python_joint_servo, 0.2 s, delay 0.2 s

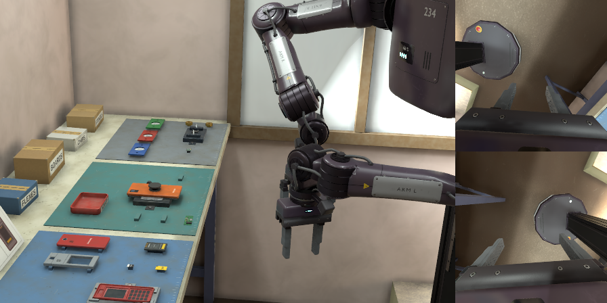R joints 73 44 -117 120 -60 -30 71, 281 -157 82, 0 0 -100, -100 0 0, 110. L joints -3 -3 -27 96 -35 -96 -28, 366 3 72, 0 0 -100, 100 0 0, 58. Torso joints 869. Base. Camera 912 1148 775, -29 -89 -36, -95 30 3
right.servo_j([1.266, 0.764, -2.048, 2.098, -1.052, -0.526, 1.248])
right.gripper.move(0.110)
left.servo_j([-0.044, -0.047, -0.479, 1.680, -0.616, -1.678, -0.480])
left.gripper.move(0.058)
torso.move(0.869)
base.move(0.000, 0.000, 0.000)

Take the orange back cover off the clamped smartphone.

right.servo_j([1.267, 0.768, -2.048, 2.091, -1.048, -0.518, 1.236])
left.servo_j([-0.035, -0.051, -0.479, 1.667, -0.614, -1.678, -0.481])
base.move(0.015, -0.015, -0.021)
